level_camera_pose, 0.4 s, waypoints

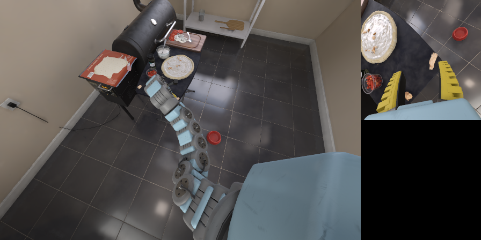R -68 672 530, 26 85 46, 57 25 -79, 74. Base. Camera 1496, 0 91 42, 100 0 0
R483668382526585546557525421074 B500500500

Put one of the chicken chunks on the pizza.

R472670383522575563581522445071
